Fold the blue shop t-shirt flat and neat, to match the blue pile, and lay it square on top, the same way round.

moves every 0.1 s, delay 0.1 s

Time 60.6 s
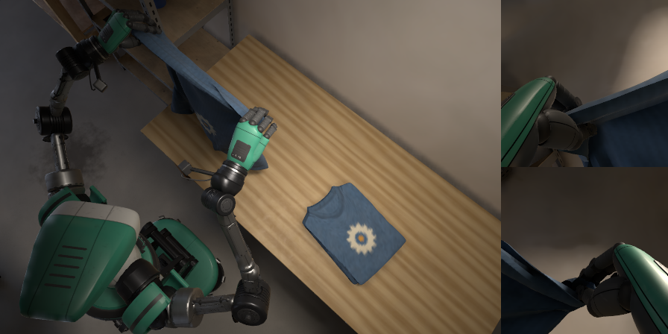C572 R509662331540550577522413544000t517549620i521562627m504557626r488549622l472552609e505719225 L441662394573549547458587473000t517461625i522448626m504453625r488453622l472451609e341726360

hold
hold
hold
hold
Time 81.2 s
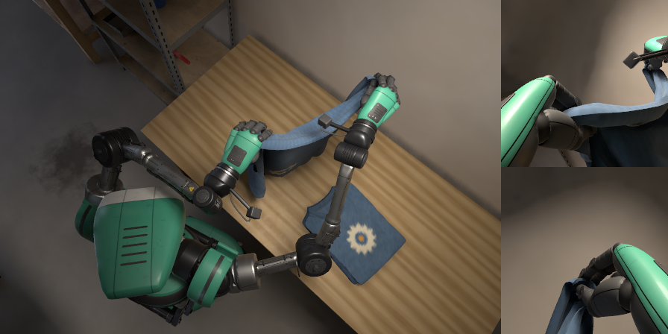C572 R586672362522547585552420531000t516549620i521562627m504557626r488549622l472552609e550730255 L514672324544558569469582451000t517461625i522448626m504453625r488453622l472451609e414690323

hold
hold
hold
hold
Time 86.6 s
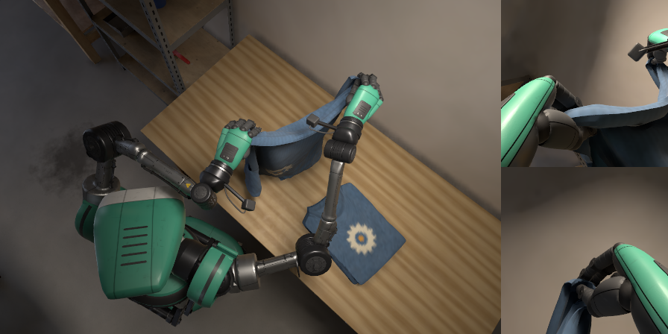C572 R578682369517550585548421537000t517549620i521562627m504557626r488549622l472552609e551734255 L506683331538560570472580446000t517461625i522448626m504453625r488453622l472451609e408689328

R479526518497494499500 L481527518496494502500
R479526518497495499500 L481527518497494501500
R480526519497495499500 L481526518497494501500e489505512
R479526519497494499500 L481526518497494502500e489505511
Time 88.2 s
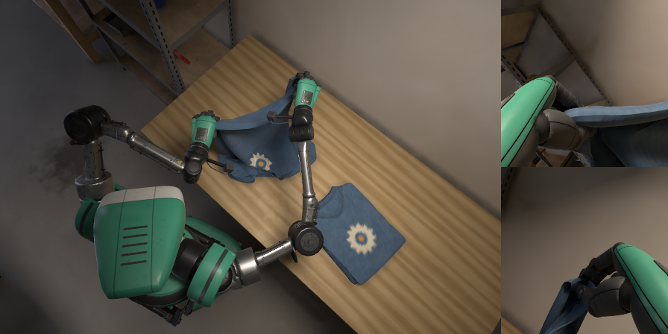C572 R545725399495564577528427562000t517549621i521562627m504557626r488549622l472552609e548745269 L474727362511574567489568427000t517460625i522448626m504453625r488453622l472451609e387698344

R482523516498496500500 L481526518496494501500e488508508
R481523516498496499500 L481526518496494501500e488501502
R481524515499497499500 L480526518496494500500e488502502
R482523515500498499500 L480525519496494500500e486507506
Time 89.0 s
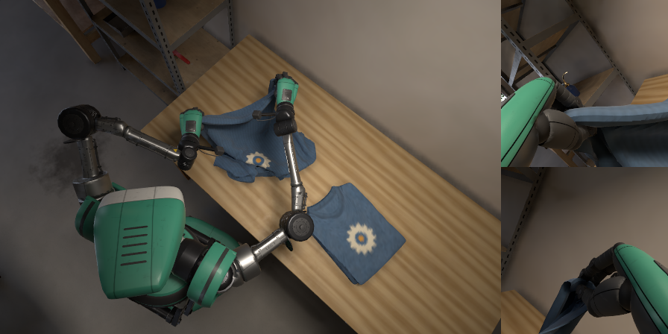C572 R530745412489567573520429568000t517548621i521562627m504557626r488549622l472552609e542753279 L458749377501581559501559419000t517460625i522448626m504453625r488453622l472451609e377705349

R481523514500498499500 L480526518495494499500
R482524514501498499500 L480526519495495499500e487512505
R482523513501498499500 L480526520496495500500
R482523513500498499500 L480525519496495500500
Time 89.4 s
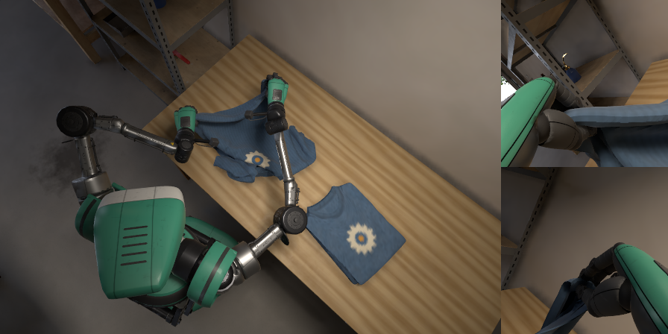C572 R522755418488567573517429568000t517548621i521562627m504557626r488549622l472552609e537757284 L449760385498585553508553416000t517460625i522448626m504453625r488453622l472451609e371711353

R481523513500498499500 L480526518495494499500
R481523513500498499500 L480525519496494499500
R482523512500499499500 L480526519496495499500
R483522512500499499500 L480525519496495499500
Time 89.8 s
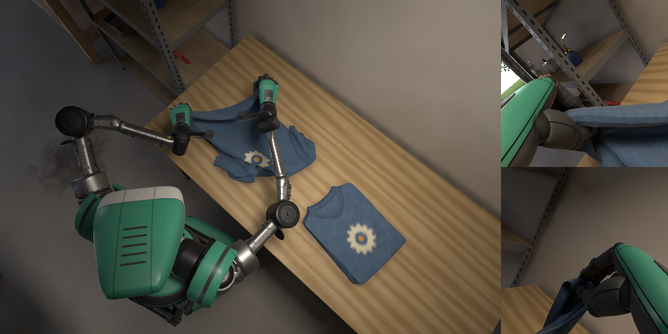C572 R514765424487567573514429569000t517548621i521562627m504557626r488549622l472552609e532762289 L441771393495588548515548414000t517460625i522448626m504453625r488453622l472451609e366717355

R482522512500498499500 L479525519495495499500
R482522512500498498500 L479525519496494499500
R482522512500498498500 L480525519496494499500
R482522512501498499500 L480526519496495500500
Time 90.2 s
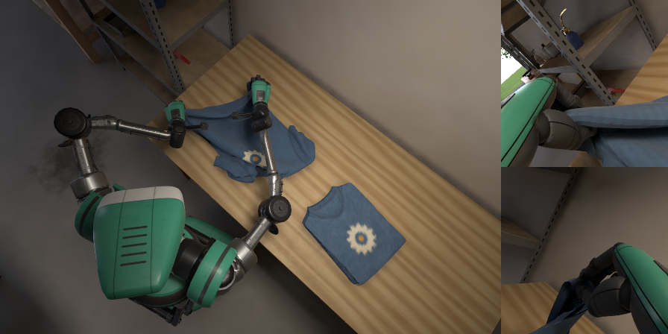C572 R507775429487568572511428569000t517548621i521562627m504556626r488549622l472552609e525766294 L433782401493591541523542412000t517460625i522448626m504453625r488453622l472451609e360723355

R482522511501498499500 L480525520496495500500e488519502
R483522511 L479525519495495499500e489520502
R483522511500498499500 L479525519495495499500
R483521511500498499500 L479525519496495499500e492517500
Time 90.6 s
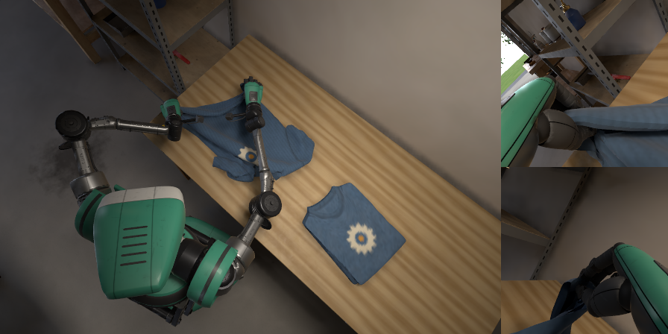C572 R500784434486567572508428569000t517548621i521562627m504556626r488549622l472552609e517770299 L425793409490593535529536411000t517460625i522448626m504453625r488453622l472451609e356730356

R483521511500498499500e472503512 L480525519496494499500e492519501
R483522510e470499513 L480525519496494499500
R484518509500499499500e471492513 L481521518497495499500
R486518507e472490513 L483520515497496500500
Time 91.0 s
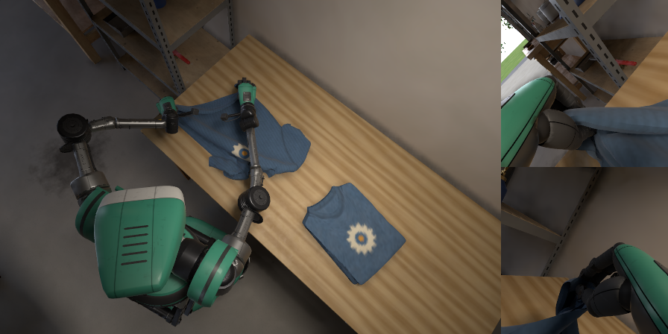C572 R493793438484568572505428569000t517548621i521562627m504556626r488549622l472552609e506771303 L417803417489595528537530412000t517460625i522448626m504453625r488453622l472451609e353737356

R489515506500499499500e473490512 L487515511498497500500
R494508505 L492510508499498500500
L495505504499499499500
hold
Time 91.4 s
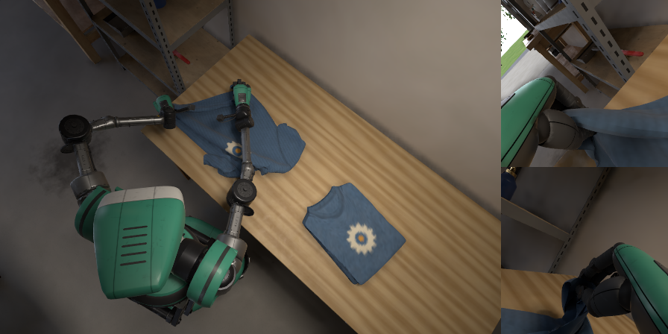C572 R488799441484568572503428569000t517548621i521562627m504556626r488549622l472552609e495767308 L411810422488596524541527413000t517460625i522448626m504453625r488453622l472451609e353739356

hold
hold
hold
L500500500
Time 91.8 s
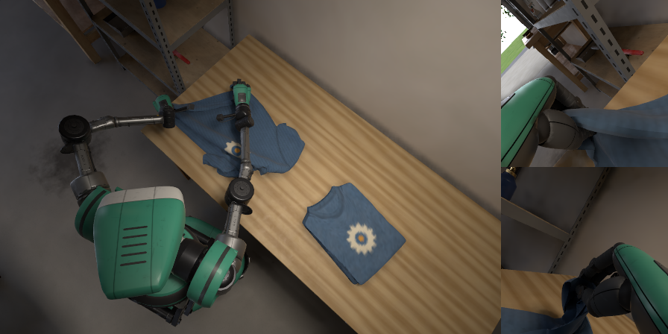C572 R488799441484568572503428569000t517548621i521562627m504556626r488549622l472552609e494766308 L411810422489597523541526413000t517460625i522448626m504453625r488453622l472451609e353739356

L501500500
L501501500
hold
hold
hold
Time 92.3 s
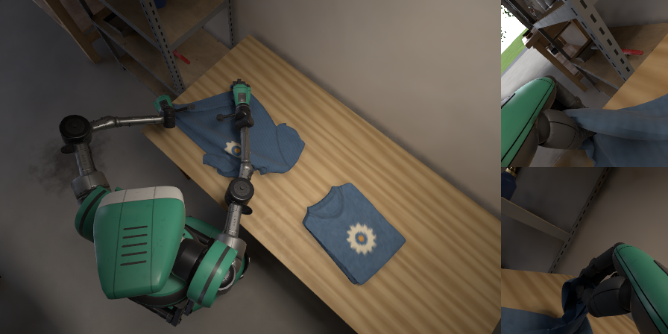C572 R488799441484568572503428569000t517548621i521562627m504556626r488549622l472552609e494766308 L411811422489597523541526413000t517460625i522448626m504453625r488453622l472451609e353740357

Rt504532479r500501500
Rt502520489i499478491m501494496r499507500l499506501
Rt499493501i500497497m500508499r499514501l499512501
Rt498473503i501511498m500514499r500524501l499521500
Rt498469504i501513499m500517500r501517500l501518499
Rt498473503i500514500m500513501r500511499l501511499
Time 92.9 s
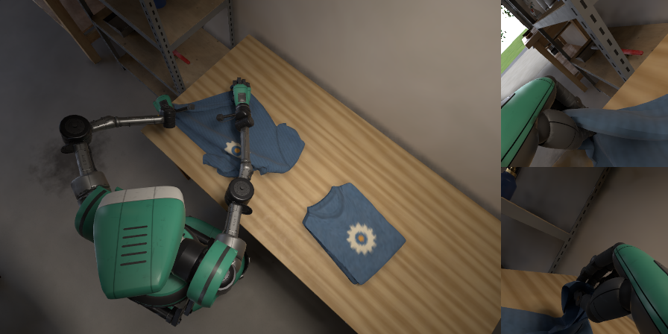C572 R488799441484568572503428569017t516534623i521566625m504566625r487568623l471568610e494766308 L411811422489597523541526413000t517460625i522448626m504453625r488453622l472451609e353740357

Rt499490501i500505500m500506501r500504499l501506499
Rt500499500m500501500
hold
Rt500502500
hold
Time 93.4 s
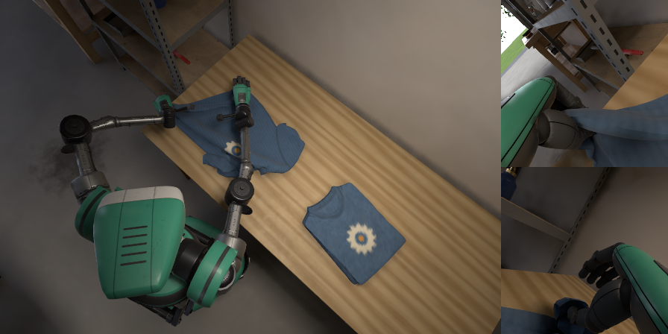C572 R488799441484568572503428569041t515519625i521575625m504575625r488575622l472577609e494766308 L411811422489597523541526413000t517460625i522447626m504453625r488453622l472451609e353740357

hold
R499497496t500499500i500501500m500501500r500501500l500501500
R500491491t500497500i500502500m500503500r500503500l500503500
R505480484t500496500i500503500r500504500l500504500
R507473478t500498500i500502500r500502500l500502500
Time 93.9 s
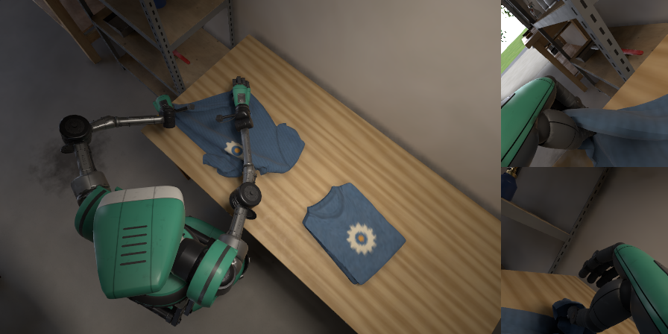C572 R488797439484568571503428570044t515517625i521576625m504577625r487577622l472579609e500771306 L411811422489597523541526413000t517460625i522447626m504453625r488453622l472451609e353740357

R508468473500501499500t500498500i500503500m500502500r500502500l500502500e530526474
R506466469500502498500i500502500r500502500e529518475
R505465467500503498500e525514477
R504466467499503498500e523508479
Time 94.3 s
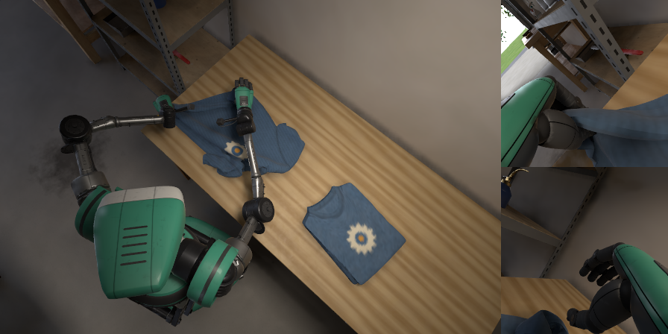C572 R491785427488569572503428570049t515515625i521579625m504579625r487579622l472582609e512782295 L411811422489597523541526413000t517460625i522447626m504453625r488453622l472451609e353740357

R503468467499503498500e522504482
R502469467499503498500e516504484
R502471470499503498500e506509488
R501475474498502499500e512500490
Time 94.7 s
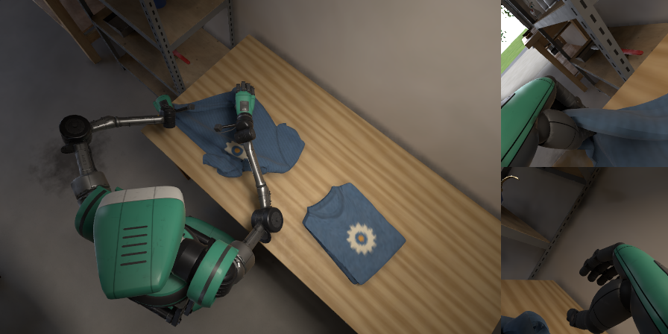C572 R494771414494570572505429570049t515515625i521579625m504579625r487580622l472582609e520785287 L411811422489597523541526413000t517460625i522447626m504453625r488453622l472451609e353740357

R500482480498501499500e519490492
R500487486499501499500e526477493
R499494493e519481495 L500499500
R500498497
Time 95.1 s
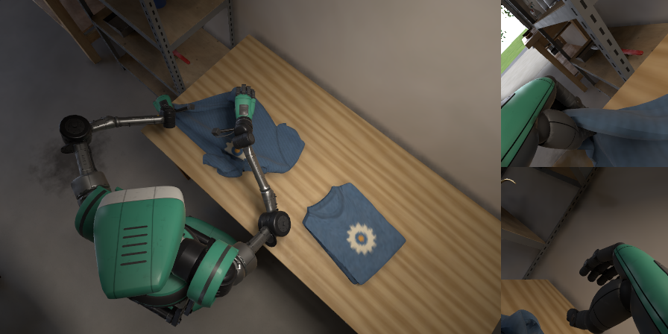C572 R495764406497570571505429570049t515515625i521579625m504579625r487580622l472582609e527782284 L411811422489597523541526413000t517460625i522447626m504453625r488453622l472451609e353740357

hold
hold
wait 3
B500501499
B499502498
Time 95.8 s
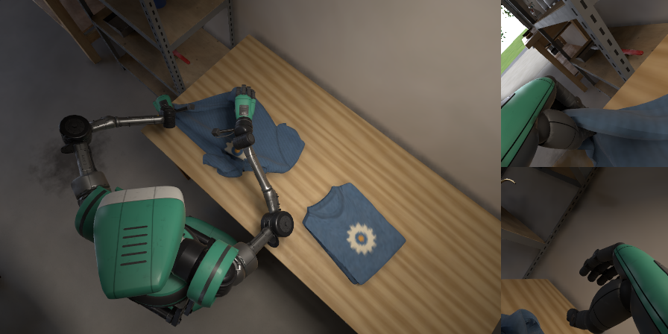C572 R495764406497571571505430571049t515515625i521579625m504579625r487580622l472582609e529780283 L411811422489597523541526413000t517460625i522447626m504453625r488453622l472451609e353740357

L500500500500499500500 B498504497
B497505496
L500499499500499500500 B497506494
L499499499500499500500 B496506493
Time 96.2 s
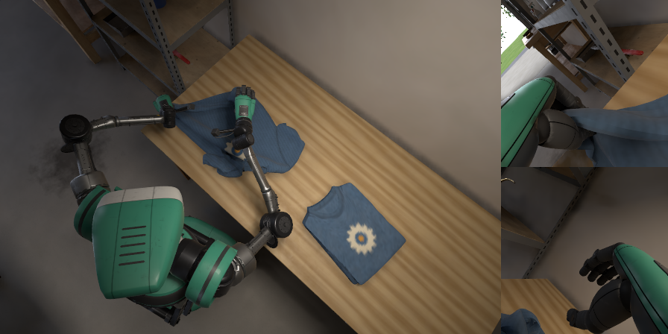C572 R494764405497571571506430571049t515515625i521579625m504579625r487580622l472582609e528780282 L411811422489597523541526413000t517460625i522447626m504453625r488453622l472451609e353740357

R500500500 L500499500500498500500 B495508493
L500500500500498500500 B495509492
L500500500500498500500 B495510491
L500500500500498500500 B494511490
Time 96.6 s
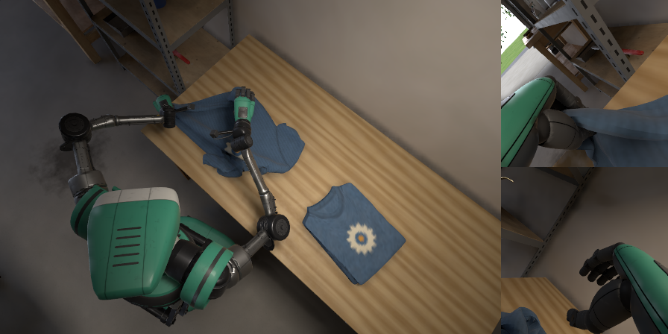C572 R494764404499571571507430571049t515515625i521579625m504579625r487580622l472582609e525780280 L411810422489597523542526413000t517460625i522447626m504453625r488453622l472451609e352740359

L501499500500498500500 B493512489
L500499499500498500500 B493512488
L499500499500497500500 B492513487
L500500499500497500500 B492514487
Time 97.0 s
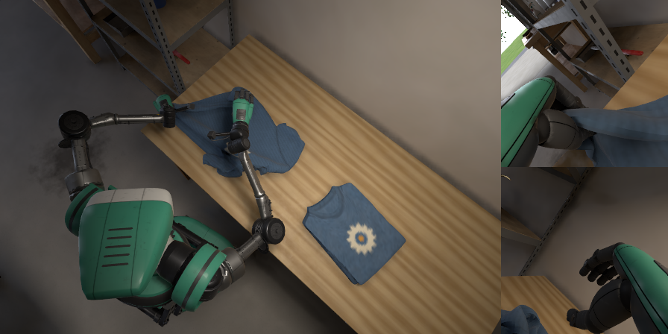C572 R493764401501571571510430570049t515515625i521579625m504579625r487580622l472582609e520780277 L411810422489597523541526413000t517460625i522447626m504453625r488453622l472451609e351740361

L500500500500497500500 B492514487
L500500500500497501500 B492515486
L500500499500497501500 B491515485
L500499499500497500500 B491516485
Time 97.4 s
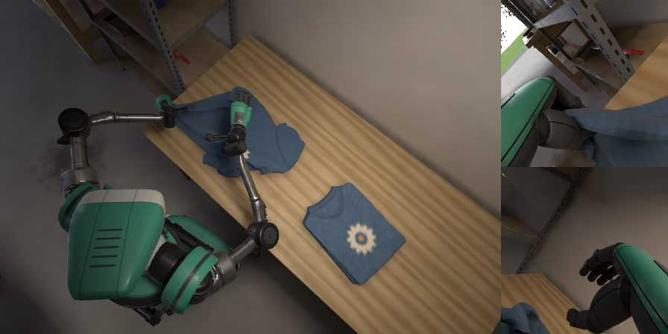C572 R492764398504571571512430570049t515515625i521579625m504579625r487580622l472582609e515780273 L411811422488597523542526413000t517460625i522447626m504453625r488453622l472451609e350740364

B491515486
L501499500500497500500 B492516485
L500500500500497500500 B492516486
L501499500500497500500 B491516485
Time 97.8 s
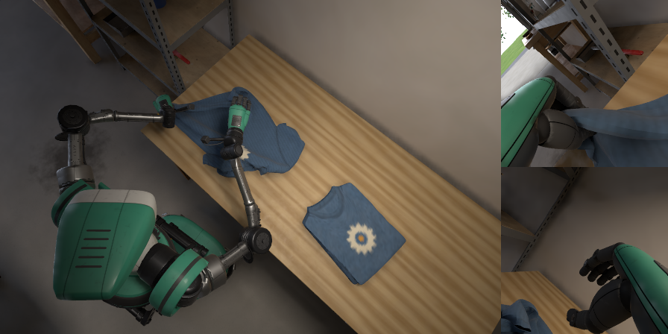C572 R491764395507571570515430569049t515515625i521579625m504579625r487580622l472582609e508780268 L411811422488597523541526413000t517460625i522447626m504453625r488453622l472451609e349740367

L500500500500497500500 B491515486
L501499499501497500500 B492515486
L501499499500497500500 B492515486
L500500500500498500500 B492514486
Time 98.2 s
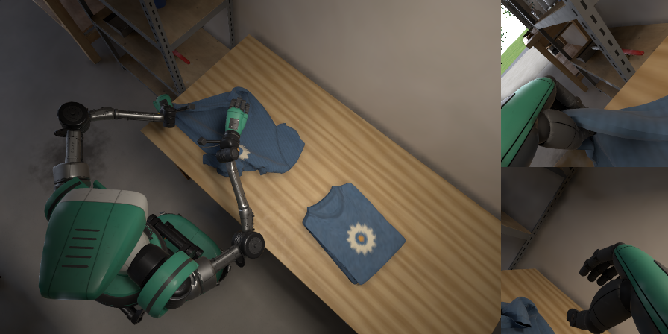C572 R490764392510571570518429569049t515515625i521579625m504579625r487580622l472582609e502780265 L411810422489596524542526413000t517460625i522447626m504453625r488453622l472451609e349740370

L500500500500498500500 B492513487
L500500499500498500500 B493513488
L500500499500497500500 B493513489
B493512490
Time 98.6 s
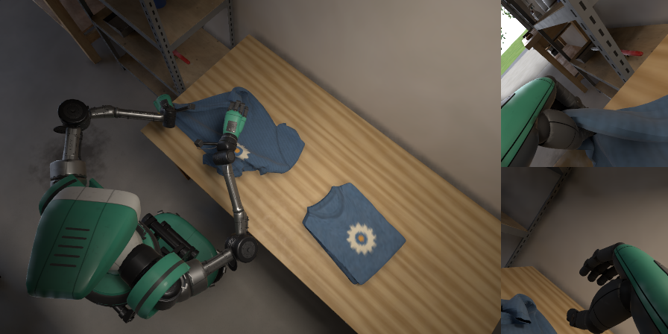C572 R489764389512571570521430568049t515515625i521579625m504579625r487580622l472582609e496780262 L411811422489597524541526413000t517460625i522447626m504453625r488453622l472451609e348741373

L500500500500498500500 B494510490
L501498499500498500500 B495509491
B495509492
L501500500500499500500 B495508493
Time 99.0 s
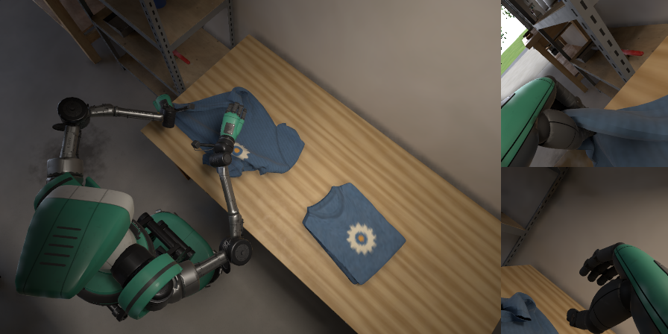C572 R487764387514571569522430567049t515515625i521579625m504579625r487580622l472582609e491780260 L411810422489597523541526413000t517460625i522447626m504453625r488453622l472451609e348741375

L499500500500499500500 B496506493
B497505495
L501499499500499500500 B498504496
B499503497
